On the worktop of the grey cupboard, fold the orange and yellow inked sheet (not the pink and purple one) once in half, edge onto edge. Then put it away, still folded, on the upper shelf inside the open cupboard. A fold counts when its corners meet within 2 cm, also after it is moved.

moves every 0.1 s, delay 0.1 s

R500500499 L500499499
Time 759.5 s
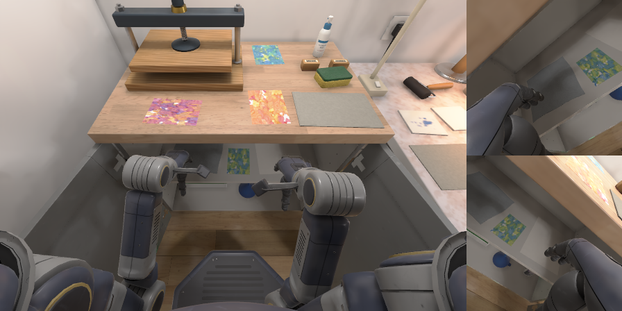C554 R533618308500600500500500600096t515488623i521606624m504606625r487607622l472604602e532630239 L462631324500600500500500400096t515512623i521394624m504394625r487393622l472396602e447633244

L500499489
L500500473
L500500463
R500499499 L500499460
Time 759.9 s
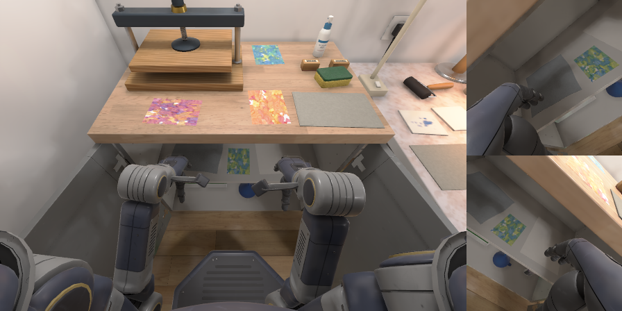C554 R533618308500600500500500600096t515488623i521606624m504606625r487607622l472604602e532630239 L462631316500600500500500400096t515512623i521394624m504394625r487393622l472396602e446633238

L500499471
L500500487
hold
hold
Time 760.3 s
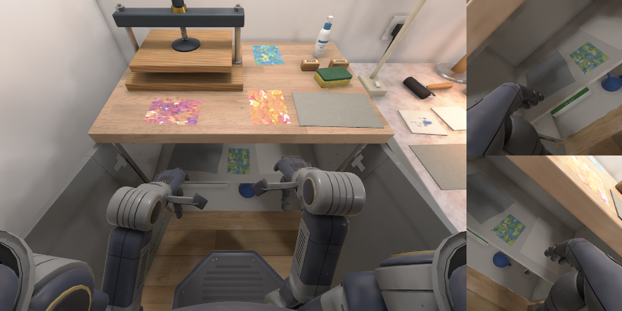C554 R533618308500600500500500600096t515488623i521606624m504606625r487607622l472604602e531630240 L462631306500600500500500400096t515512623i521394624m504394625r487393622l472396602e444630225

Rt503501500i500499500m500499500r500499500l500499500
Rt499509501i501500500m500486501r500491501l500492504
Rt498512501i501497501r499486503l497488506
Rt498515501i500495502m499488502r496486502l497488505
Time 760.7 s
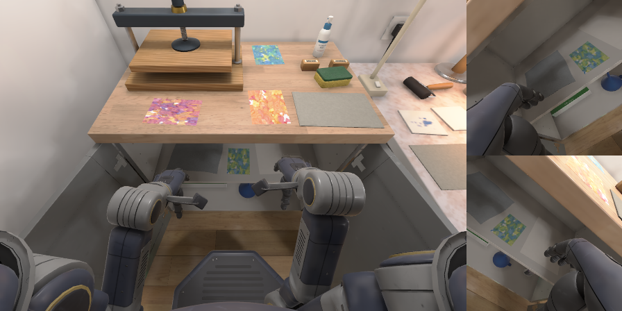C554 R533618308500600500500500600090t515496624i522605624m504596626r487599623l471598606e531630239 L462631306500600500500500400096t515512623i521394624m504394625r487393622l472396602e444630225

Rt500512500i500496501m499486499r496486501l497488504
Rt501508500m500486499r498486500l498487503
Rm501486499r500486500l499487502
Ri500497500m501487497r502487499l499487502
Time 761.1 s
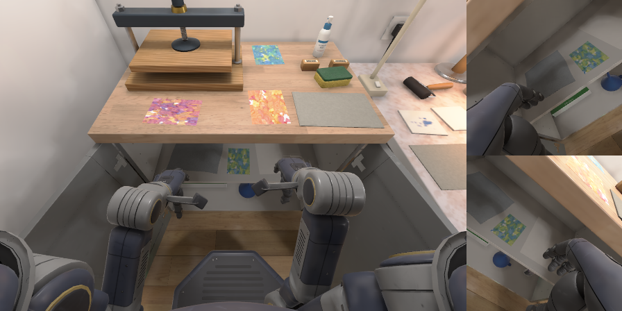C554 R533618308500600500500500600069t515507624i522600626m503581626r484583624l468583610e531630239 L462631307500600500500500400096t515512623i521394624m504394625r487393622l472396602e444630225

Rm501487496r502487498l501488501
Ri500496501m500487496r502487497l502488500
Ri500495500m500488495r502487497l504489499
Rm500488494r502488496l504489498
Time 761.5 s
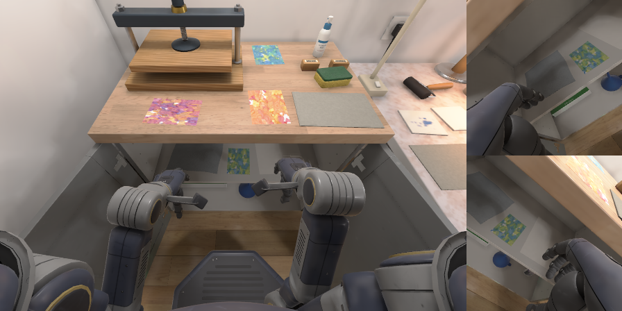C554 R533618308500600500500500600058t515508624i522597626m504565622r486566622l469567611e531630239 L462631307500600500500500400096t515512623i521394624m504394625r487393622l472396602e444630225

Rm501489494r502488495l505489498
Ri500495500m501489493r501488495l504490497
Ri499494500m500490493r501489494l504490496
Rm500490493r501489493l504490496
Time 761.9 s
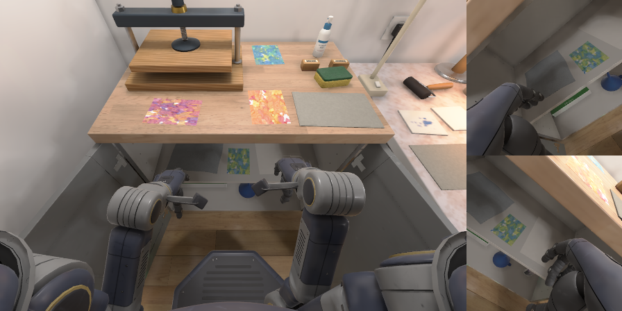C554 R533618308500600500500500600047t515508624i522590626m505551613r488551616l474554608e531630239 L462631307500600500500500400096t515512623i521394624m504394625r487393622l472396602e444630225

Ri500497499m500491492r502490493l504491495
R501499498m501492492r502490492l504491495
Ri500499500m500492491r502491492l504491494
Rm500493491r503492491l505492494
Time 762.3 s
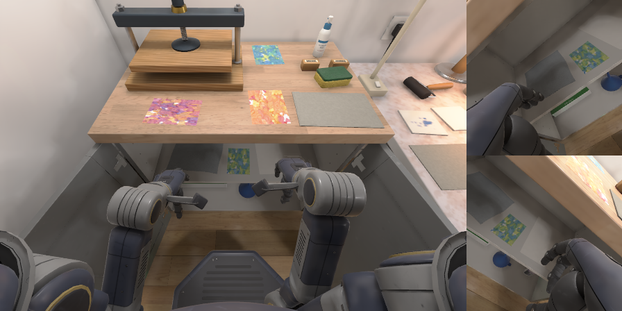C554 R534618308500600500500500600040t515508624i521586625m505539603r490538607l478541602e531630239 L462631307500600500500500400096t515512623i521394624m504394625r487393622l472396602e444630225

R500500500m500493491r501492491l503494495
R500499500m500494491r500493491l503497496 L500498500
R500495499m500496492r500495492l502498497e500496500 L500495500e500496500
R500491499m500499494r500497494l502499497e502491499 L500491499e500490499
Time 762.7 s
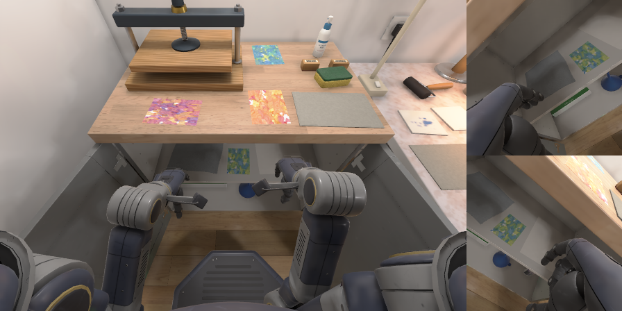C554 R534618308500600500500500600035t515508624i521586626m505530591r491528595l481533595e531629240 L462631307500600500500500400096t515512623i521394624m504394625r487393622l472396602e444630225

R500487499m500500496r500499495l502499497e502487499 L500487499e500486498
R500483499m500501496r500499495l502500497e501483500 L501483499e500482499
R500478499m500501496r500500496l502500497e497479501 L501478499e500480501
R500474500m500501496r500500496l502500497e490476504 L500475499e500480505
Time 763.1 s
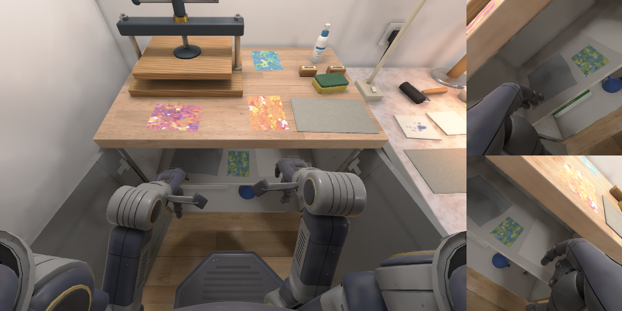C554 R533617308500600500500500600035t515508624i521586626m505531585r492527589l481532591e530629240 L462630306500600500500500400096t515512623i521394624m504394625r487393622l472396602e444630225

R500474500m500501496r500500496l502499496e489476504 L500475500e500481506
R500476499m500501496r500500496l502499496e494477502 L500476500e501480504
R500479499m500501496r500500496l502499496e500479500 L500478499e500479500
R500480499m500502497r500501496l502499496e501480500 L500479499e500479499
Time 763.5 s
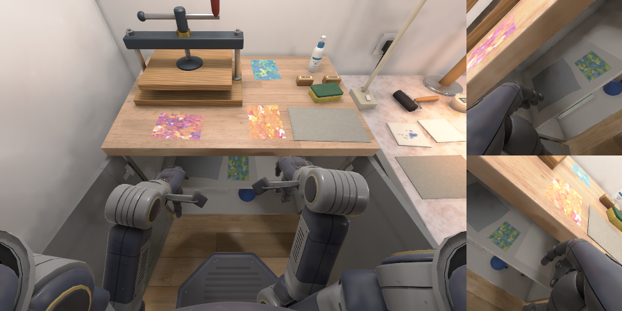C554 R534616308500600500500500600036t515508624i521586626m505532580r492527585l481531587e527630241 L462629307500600500500500400096t515512623i521394624m504394625r487393622l472396602e445632227

R500479499m500502497r499501496l502500496e500480500 L501479499e500480500
R500478499r499501496l502500496e498479501 L500478499e500480501
R500479500r499501496l502500496e501480500 L500480499e500479499
R501479499m500500499r500501496l502500496e501480500 L500480499e500479499
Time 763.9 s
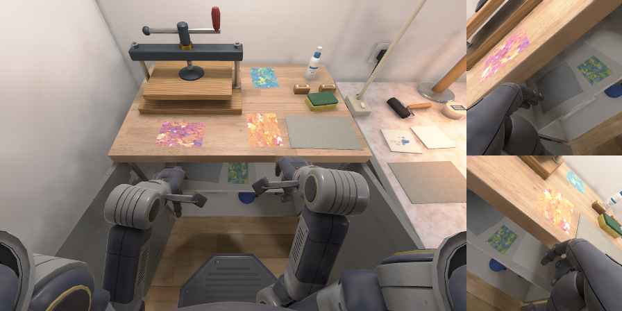C554 R533616308500600500500500600037t515508624i521586626m505534577r491528579l481530582e527629241 L462629307500600500500500400096t515512623i521394624m504394625r487393622l472396602e445632227

R501480499r500502497l502500496e502480499 L500480499e500479499
R500479499r500502497l502500496e499479499 L500478499e500480500
R500480499r500502497l502500496e501480499 L500479499e500479499
R500479499r499502497l502500496e501480500 L501479500e500480500
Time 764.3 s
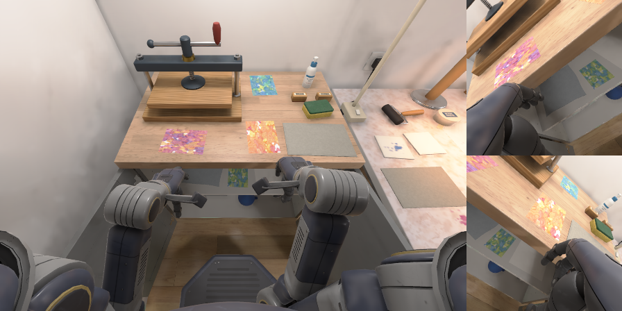C554 R533616308500600500500500600037t515508624i521586626m505534576r492530574l481530577e527628241 L462629306500600500500500400096t515512623i521394624m504394625r487393622l472396602e445631227

R500478499l502500496e499479501 L501479499e500480501
R500480499r499501499l501501496e501480499 L500480499e500479499
R501481499e502480499 L500480499e500479498
R501480499l501501496e501480500 L500480499e500479499
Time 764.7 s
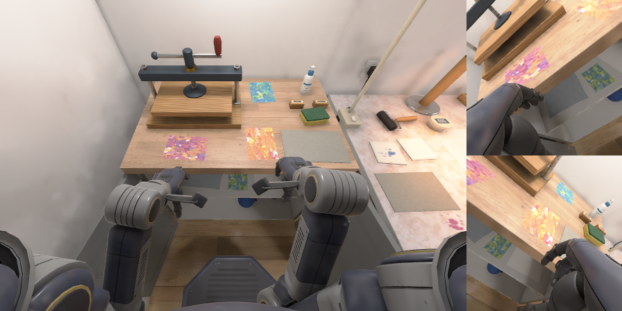C554 R534616308500600500500500600037t515508624i521586626m505534576r491531571l481531573e527629241 L462629306500600500500500400096t515512623i521394624m504394625r487393622l472396602e445632227

R500478499l501501496e498479501 L500478499e500480501
R500479499e501480500 L501479499e500480500
R500479499l501501496e500480500 L501479499e500480500
R500480499e501480499 L500480499e500480499
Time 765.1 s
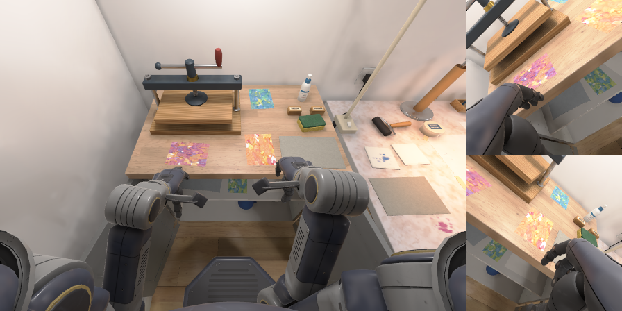C554 R534616308500600500500500600037t515508624i521586626m505534576r491532571l481531570e528629241 L462629306500600500500500400096t515512623i521394624m504394625r487393622l472396602e445632227

R500480499l502501496e501480499 L500480499e500480499
R500480499e501480500 L500480499e500480499
R500482499e506482498 L500482499e499479497
R500486499e516485494 L500486499e499478492
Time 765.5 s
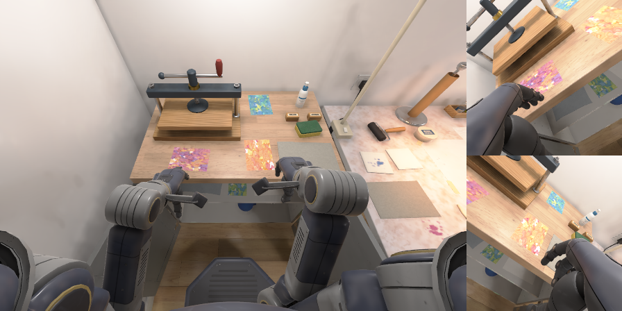C554 R533616308500600500500500600037t515508624i521586626m505534576r491532571l481532566e528630241 L462629307500600500500500400096t515512623i521394624m504394625r487393622l472396602e445632227

R501491499e512490496 L501491499e499485493
R501495499e503495499 L501495499e500494498
Re498499500
hold
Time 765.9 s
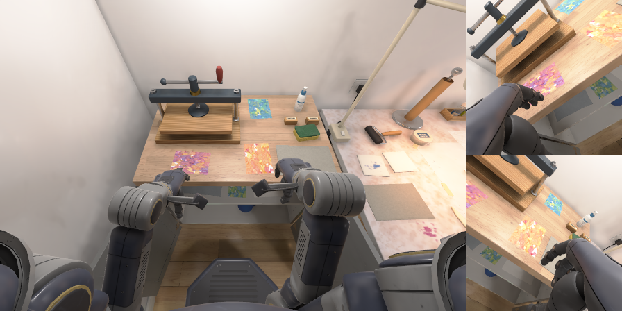C554 R533618308500600500500500600037t515508624i521586626m505534576r491532571l481532566e532630239 L462631307500600500500500400096t515512623i521394624m504394625r487393622l472396602e444630225

hold
L500499499
hold
R499502503500496500500
R498505509500491500500
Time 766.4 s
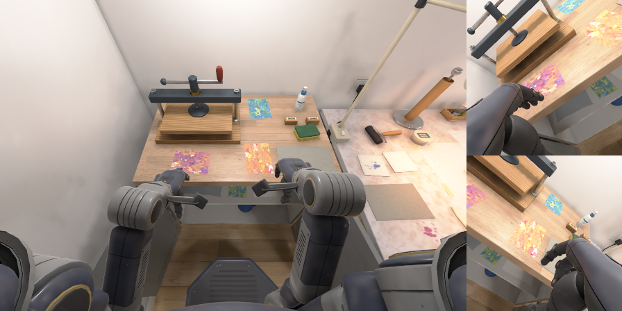C554 R533618308500600500500500600037t515508624i521586626m505534576r491532571l481532566e532630239 L462631307500600500500500400096t515512623i521394624m504394625r487393622l472396602e444630225

R497507515499487501500
R496508518499484501500
R496509519500483501500
R496510519500483501500
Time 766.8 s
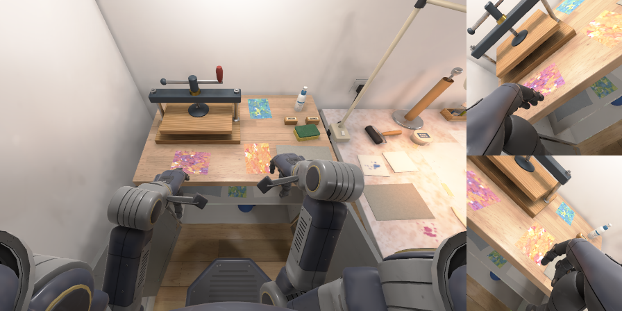C554 R532621314499600498481501598037t515508624i521586626m505534576r491532571l481532566e528629244 L462631307500600500500500400096t515512623i521394624m504394625r487393622l472396602e444630225

R496509519499482501500
R496509518499482501500
R495509518500483501500
R495509519500483501500
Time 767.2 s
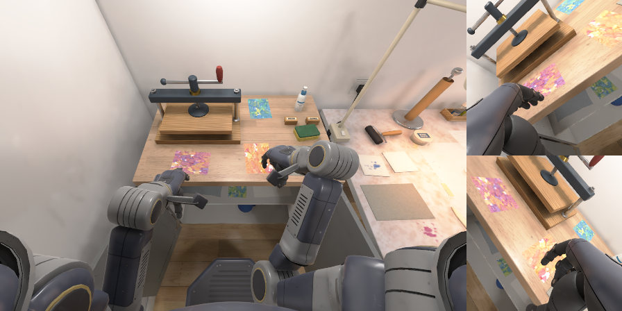C554 R530625322499600496456503590037t515508624i521586626m505534576r491532571l481532566e524626252 L462631307500600500500500400096t515512623i521394624m504394625r487393622l472396602e444630225

R496509519500483501500e492492524
R496510519500483501500e494491524
R496510518500483500500
R496509518499483500500
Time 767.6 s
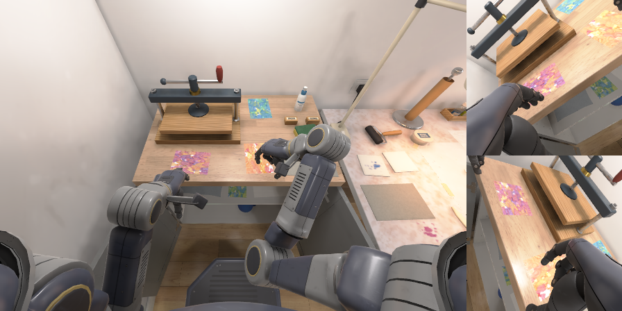C554 R528630331498600495434502575037t515508624i521586626m505534576r491532571l481532566e521623262 L462631306500600500500500400096t515512623i521394624m504394625r487393622l472396602e444630225

R496509519499482501500 L509506497502502499500
R496509519500482501500 L521514495504504498500
R496509518500483501500 L531522492505505498500
R495509518500483501500 L537526491507506498500
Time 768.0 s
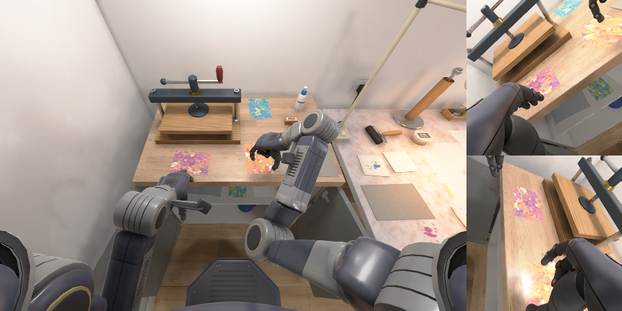C554 R526635341499600493414503551037t515508624i521586626m505534576r491532571l481532566e522618275 L468635305502600503496504400096t515512623i521394624m504394625r487393622l472396602e441627215

R495509519499483501500 L540528491507507497500
R495509520499483501500 L541529491507507496500
R496509519500483501500 L541529491508507496500
R496509518500483501500 L541528490508507497500
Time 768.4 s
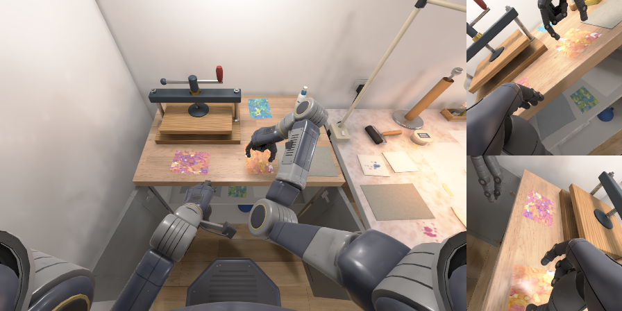C554 R524639349500600492405502530037t515508624i521586626m505534576r491532571l481532566e524615284 L483646303506599512488513402096t515512623i521394624m504394625r487393622l472396602e436623208

R496508517500485500500 L541528490507507497500
R497507514500487500500 L541528491507507496500
R498504508500491501500 L540528491507507496500
R499501503 L540529491507507497500
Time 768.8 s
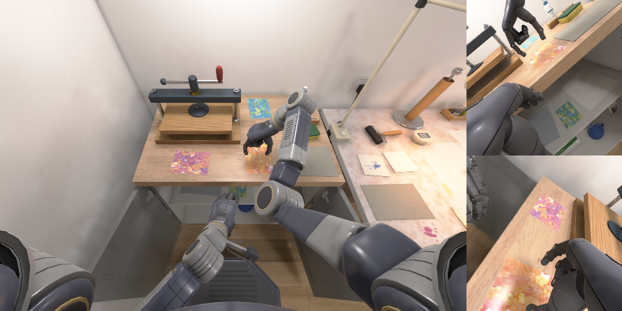C554 R522643356501600491400502507037t515508624i521586626m505534576r491532571l481532566e528609293 L502659299512597522478524405096t515512623i521394624m504394625r487393622l472396602e434622207

L536526491507507497500e503508514
Re496498500 L531522493506506497500e503508515
L520514495503504498500
L507505498501501499500
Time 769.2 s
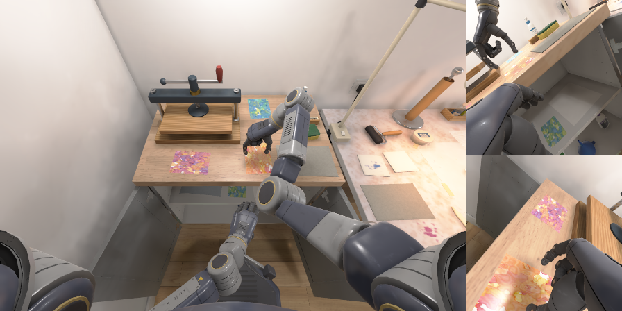C554 R522643357501600491400501504037t515508624i521586626m505534576r491532571l481532566e527607294 L519671296519593530469535411096t515512623i521394624m504394625r487393622l472396602e436625213

hold
hold
hold
hold
L500499499
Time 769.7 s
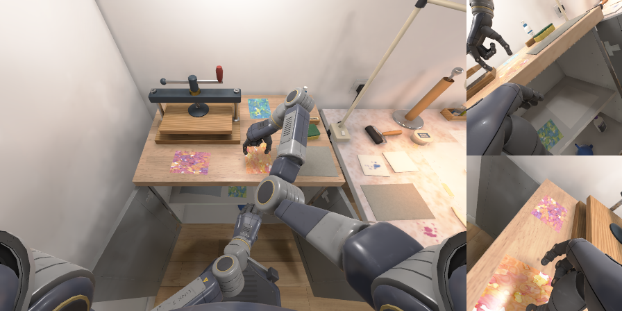C554 R522643357501600491400501504037t515508624i521586626m505534576r491532571l481532566e528607294 L520671296520593530469535412096t515512623i521394624m504394625r487393622l472396602e436625213

hold
L500499499
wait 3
Lt509495502i500496498m500499500
Lt540471500i501488494m500489498r500496499l500499499
Lt559440485i504472483m500473493r498485494l497496497
Lt548416465i505465474m500465486r497476489l493488491
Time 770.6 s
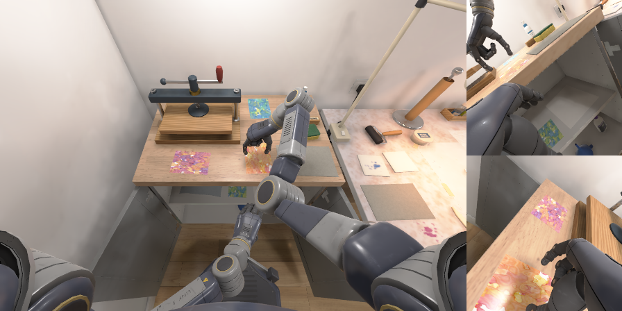C554 R522643357501600491400501504037t515508624i521586626m505534576r491532571l481532566e528607294 L520671296520593530469535412094t541497625i521390622m504387625r487391621l472396602e436625213

Lt506412453i505471476m500470483r496474484l489482485
Lt482439464i503486486m500484488r497482487l491484485
Li501495494m500490491r498490491
Lt488491496i500498497m501494494r499491491l498497496
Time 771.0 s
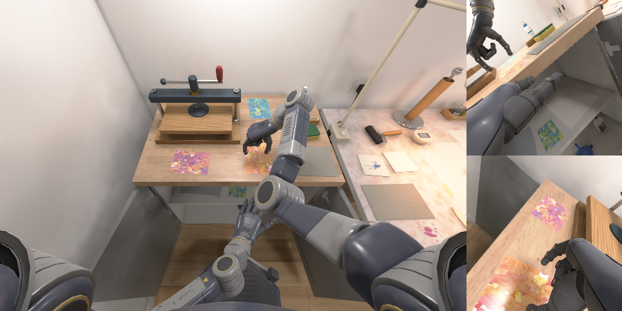C554 R522643357501600491400501504037t515508624i521586626m505534576r491532571l481532566e528607294 L520671296520593530469535412035t569406579i526359600m504353608r484364606l462380590e436625213

Lt494497499m501495495
R502503499
R505509499 Lm500499499r500499499l499499498
R506513499 Ll500500499
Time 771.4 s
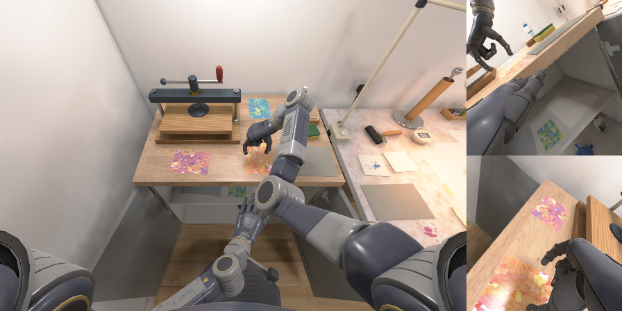C554 R522644357501600491400501504037t515508624i521586626m505534576r491532571l481532566e528608294 L520671296520593530469535412028t556397575i526360601m505347602r482355598l461379587e436625213

R506515499501500499500
R504513499 Ll500500499
R501509499500500500500 Ll499497496
R500505499
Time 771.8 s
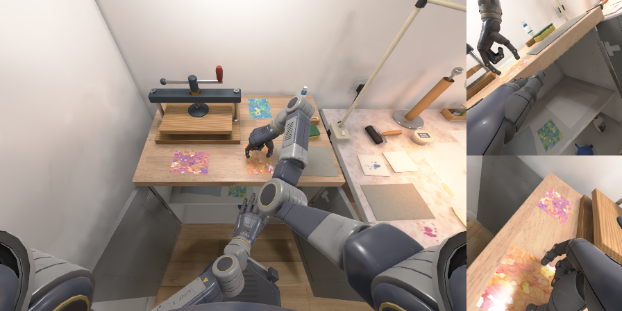C554 R524650357502600492400502504037t515508624i521586626m505534576r491532571l481532566e530609293 L520671296520593530469535412028t555397575i526360601m505346602r482355597l461381590e436625213

hold
hold
hold
R500500499
R500502499
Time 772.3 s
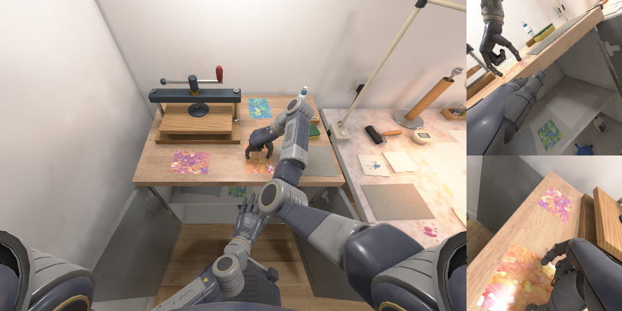C554 R524651357501600491400502504037t515508624i521586626m505534576r491532571l481532566e530610293 L520671296520593530469535412028t555397575i526360601m505346602r482355597l461380589e436625213

R500503499
R500502499
R500503499
R500504499
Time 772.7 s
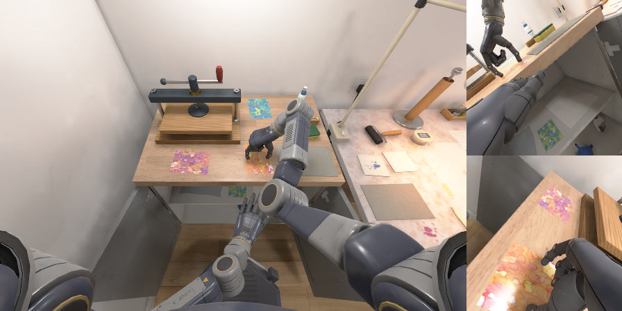C554 R524652358501600491400501504037t515508624i521585626m505534576r491532571l481532566e530610293 L520671296520593530469535412028t555397575i526360601m505346602r482355597l461380588e436625214

hold
hold
R501504497
R501504492500501499500
R501504487
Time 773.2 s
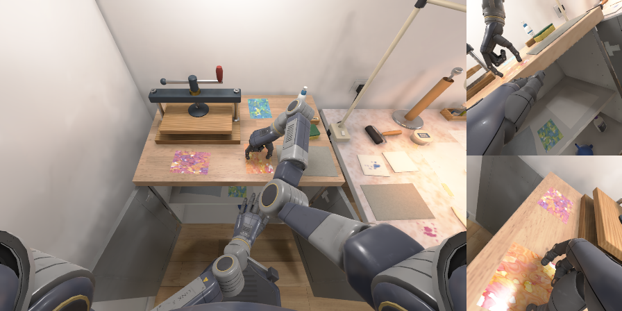C554 R524652357500600492400500504037t515508624i520585625m505534576r491532571l481532566e530610293 L520671296520593530469535412028t555397575i526360601m505346602r482355597l461379588e436625214

R502504483499501499500
R502503480
R502503480499501499500
R502503480
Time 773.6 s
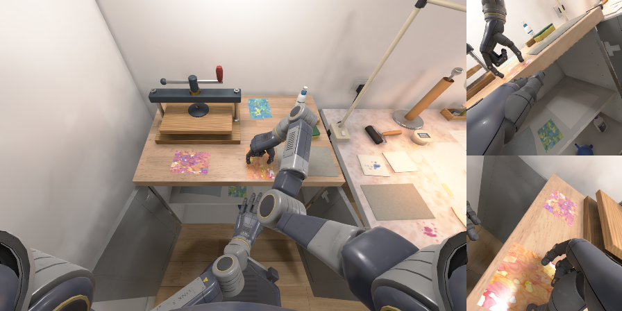C554 R525652351500600492400500506037t515508624i520586625m505534576r491532571l481532566e529614288 L520671296520593530469535412029t555397575i526360601m505346602r482355597l460379588e436625214

R502503480500501500500
R502503481500501500500
R502503483499501500500
R501503486499501500500
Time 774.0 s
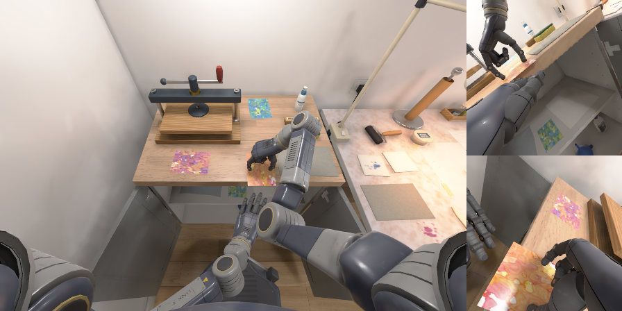C554 R526652343500600492400500508037t514508624i520585626m505534576r491532571l481532566e529618281 L520671296520593530469535412029t555397575i526360601m505346602r482355597l460379588e436625214

hold
hold
hold
L505500508
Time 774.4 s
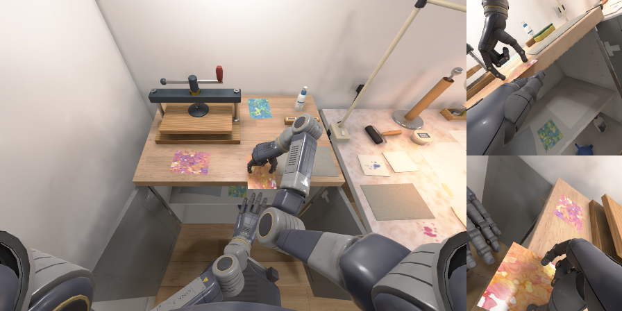C554 R526652341499600492400500508037t514508624i520585626m505534576r491532571l481532566e529620279 L520671296520593530469535412029t555397575i526359601m505346602r482355597l460379588e436625214

R501504498 L510499516
R501505498 L511496518
L509491515
L505487511
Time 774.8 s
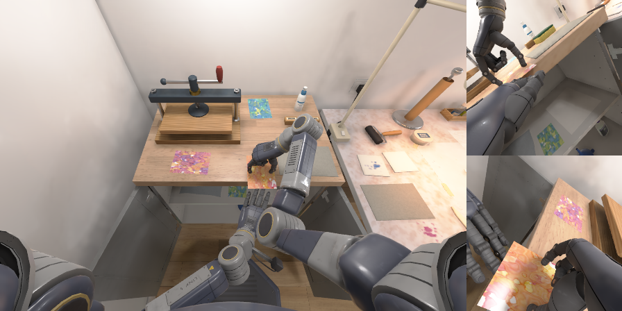C554 R526652341499600492400500508037t514508624i521585626m505534576r491532571l481532566e529620279 L524670303520593530469535412029t555397575i526359601m505346602r482355597l460379588e439629222

L502484507
L500485508
L500489511
L500493513
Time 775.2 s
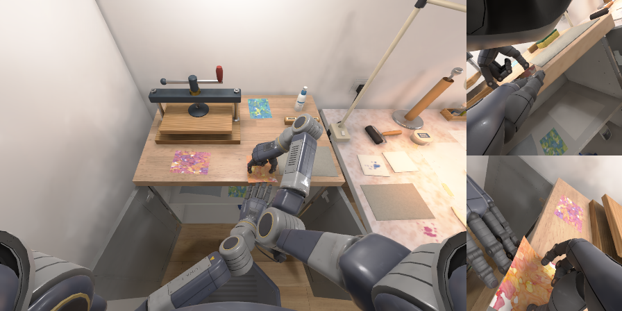C554 R526652341499600492400500508037t514508624i521585626m505534576r491532571l481532566e529620279 L524664307520593530469535412028t555397575i526359601m505347602r482355597l460379588e439630225

L500496512
L500499511
L500501508m499500500
L500501497
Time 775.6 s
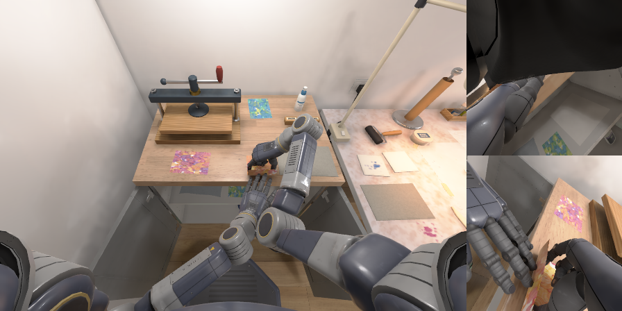C554 R526652341499600492400500508037t514508624i521585626m505534576r491532571l481532566e529620279 L524663312520593531469536412029t555397575i526359601m505346601r483355597l460379587e440631228

L500500486
L500500481m499501501
L500500482
L500500488l500500499
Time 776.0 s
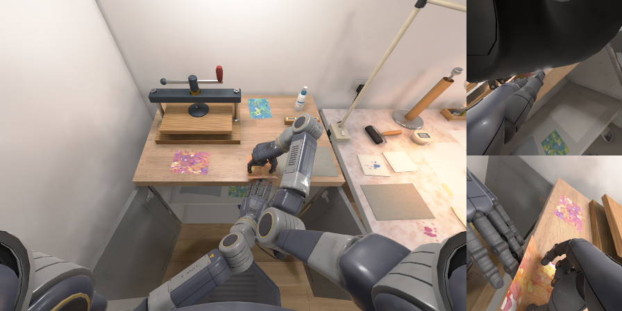C554 R526652341499600492400500508037t514508624i521585626m505534576r491532571l481532566e529620279 L524663306520593531470536412028t555397575i526359600m504347602r483355597l460379587e439630226

hold
R501506498
Ll499497496
R500499499500500500500
R501498499
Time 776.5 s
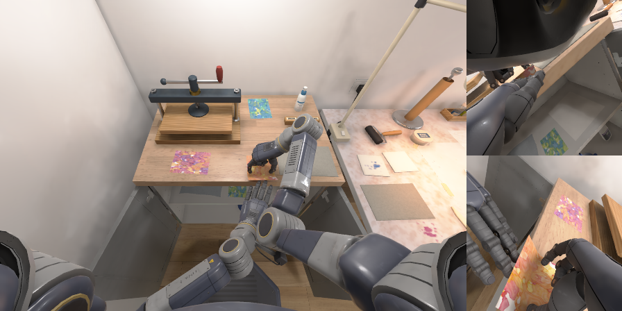C554 R526652341499600492400500508037t514508624i521585626m505534576r491532571l481532566e529620279 L524663305520593530469535412028t555397575i526359600m504347602r483355597l461380589e439630224

R500497500499499501500
R500493505
R500492509 Ll500498497
R500495505
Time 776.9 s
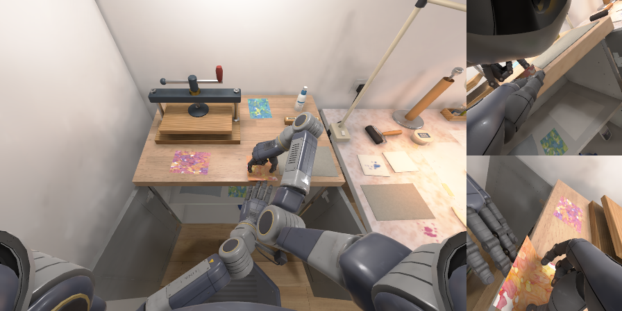C554 R526650343499600491400499507037t515508624i521586626m505534576r491532571l481532566e529618282 L524663304520593530469535412028t555397575i526359600m504347602r483355597l460379588e439629223

L500500499
hold
R500499502
R500499513
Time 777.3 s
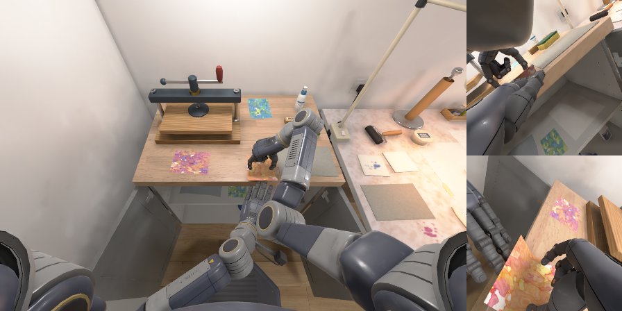C554 R526649344499600491400500507037t515508624i521586626m505534576r491532571l481532566e529618282 L524663304520593530469535412028t555397575i526359600m504347602r483355597l461380588e439629223

R500498525
R500498533
R500500532501500500500
R500504519
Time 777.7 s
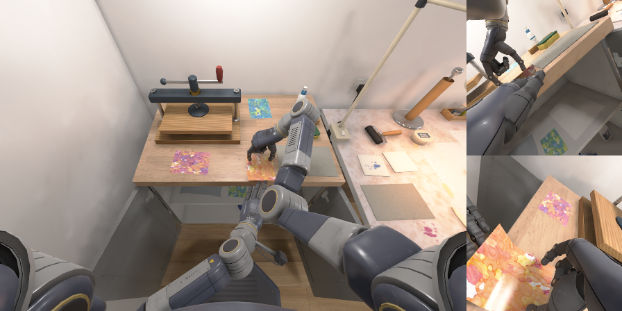C554 R526649355499600490400499507037t515508624i521586626m505534576r491532571l481532566e530612290 L524663304520593530469535412028t555397575i526359600m504347602r483355597l461380588e439629223

R500507505
hold
hold
hold
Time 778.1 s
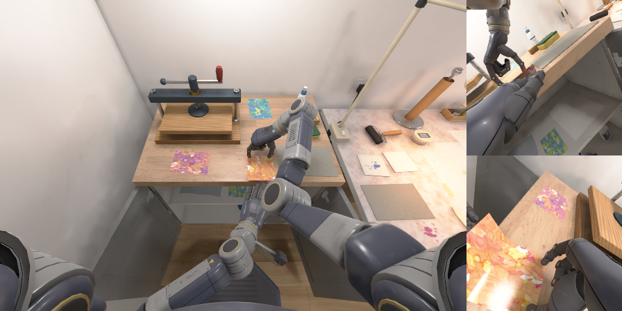C554 R526651358499600491400499507037t515508624i521586626m505534576r491532571l481532566e532610293 L524663304520593530469535412028t555397575i526359600m504347602r483355597l461380588e439629223

hold
R500500500
R500502499
R500502499
R499502499
